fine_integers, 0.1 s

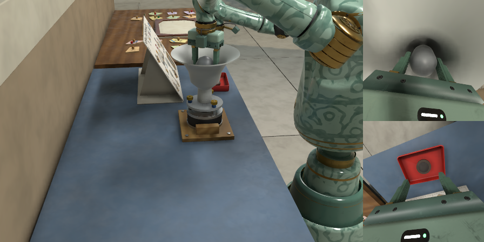R 536 -340 125, 0 0 -100, -35 94 0, 75. L 461 34 232, 0 -2 -100, -99 12 0, 63. Base. Camera 86 1215 688, 32 -82 -47, -93 -36 -1
53601,-34029,12531,-5564,30892,-60,7517,46123,3383,23169,20724,-23455,164,6301,0,0,0

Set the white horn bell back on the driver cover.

53597,-33980,12560,-5550,30879,-90,7517,46131,3495,23009,14130,-27967,192,5301,-12,5,1
